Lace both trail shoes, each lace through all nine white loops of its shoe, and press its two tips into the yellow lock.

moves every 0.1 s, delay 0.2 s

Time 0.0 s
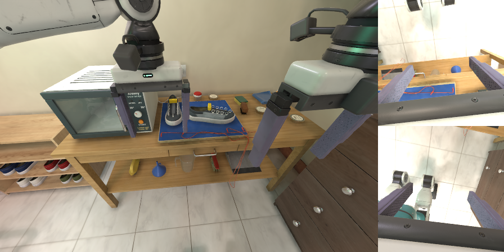C539 R550554292500600500599500514128e614485253 L481561319500600500401500486128e418505281 E492539

hold
R500498500 L500498500
R500493500e500493500 L500493500e500493500
R500486500e500485500 L500486500e500485500
R500480500e500480500 L500480500e500480500
R500475500e499479499 L500475500e501478500
R500475500e499479499 L500475500e501479500
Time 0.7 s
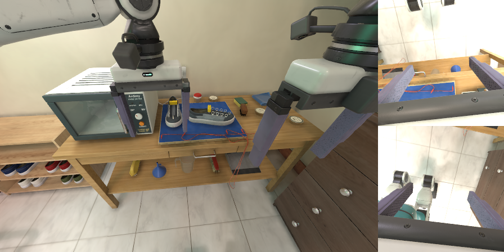C539 R550553292500600500599500514128e614486253 L481560319500600500401500486128e418505281 E492539

R500479500e500480500 L500479500e500480500
R500481500e500480500 L500482500e500480500
R500481500e500480500 L500482500e500480500
R500480500e500480500 L500480500e500480500
R500481500e500480500 L500480500e500480500
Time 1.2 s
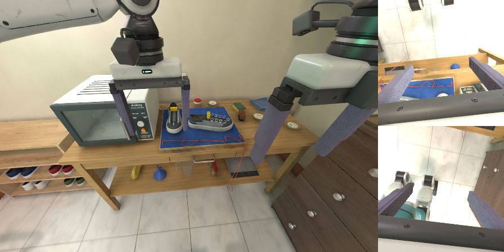C539 R550552292500600500599500514128e614486253 L481559319500600500401500486128e418505280 E492539

R500481500e500480500 L500480500e500480500
R500481500e500480500 L500481500e500480500
R500480500e500480500 L500481500e500481500
R500483500e501481501 L500483500e499482501
R500489500e501484502 L500489500e499485501
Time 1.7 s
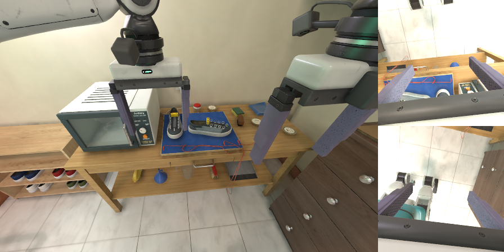C539 R550552292500600500599500514128e614485253 L481559319500600500401500486128e418504280 E492539

L500496500
hold
hold
hold
hold
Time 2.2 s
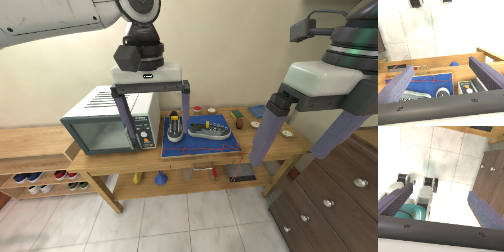C539 R550554292500600500599500514128e614486253 L481561319500600500401500486128e418505281 E492539

B500500499
B502500494
B506500484
B511500472
L501500501 B515499462
R501500500 B518499453
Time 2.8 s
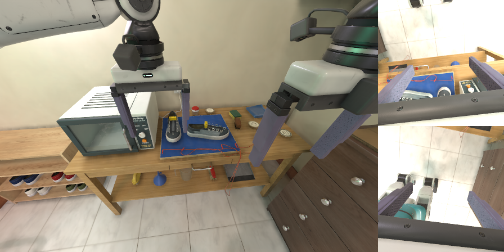C539 R550554293500600500599500514128e614486253 L481561319500600500401500486128e418505281 E492539

L501500500 B520499445
L501500500 B523499437
B526499431
B527498427
B528498425
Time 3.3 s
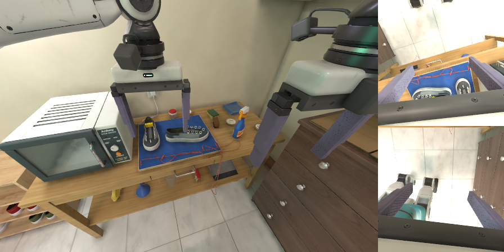C539 R550554292500600500599500514128e615486251 L481561319500600500401500486128e420505285 E492539

B528498424
L501500500 B528498423
B528498425
B527498429
B525498434
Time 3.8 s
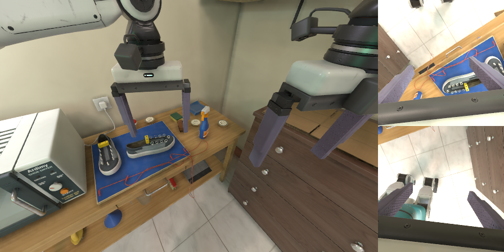C539 R550554292500600500599500514128e615486253 L482561319500600500401500486128e418505281 E492539

B522499440
B519499448
L499499499 B516499457
B513500466
B509500476
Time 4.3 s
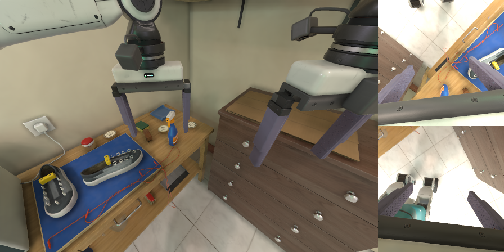C539 R550554292500600500599500514128e615486252 L482561319500600500401500486128e419504283 E492539

B504500487
R499500500 L499500499 B502500498
B504500509
B509500521
L499501502 B514500532
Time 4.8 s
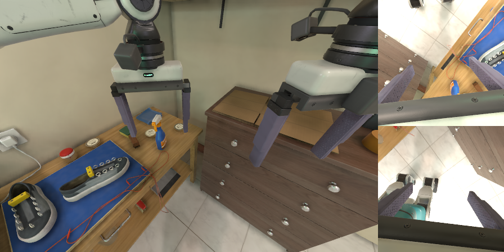C539 R550554292500600500599500514128e614486254 L481561319500600500401500486128e417505281 E492539

R499500501 B518501541
L499500500 B522501550
B526501558
R499500501 L499500501 B529502565
L499500501 B531502571
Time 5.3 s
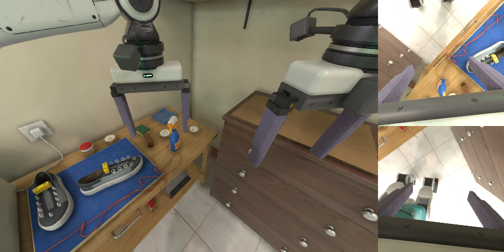C539 R550554292500600500599500514128e614485253 L481561319500600500401500486128e418505281 E492539

B532502574
B532502576
R500500500 B533503576
B533503575
B531502572
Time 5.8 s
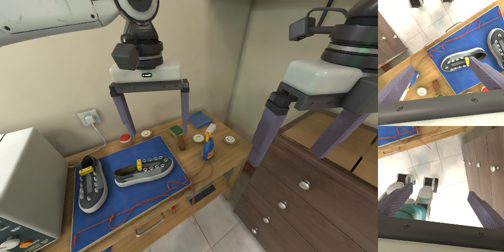C539 R550554292500600500599500514128e614485253 L481561319500600500401500486128e417505280 E492539

B529502567
B526501561
B523501554
B520501545
B516501536
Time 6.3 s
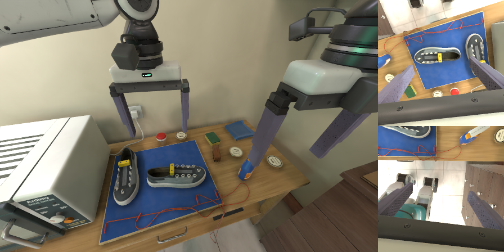C539 R550554293500600500599500514128e613485256 L481561319500600500401500486128e416505280 E492539

R501500499 B511500525
L501500499 B506500514
L502500499
hold
hold
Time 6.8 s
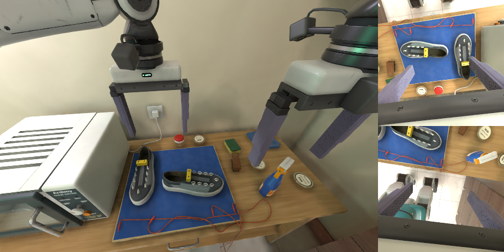C539 R550554292500600500599500514128e614485253 L481561319500600500401500486128e418505280 E492539

hold
hold
E503504
E515519
E529536
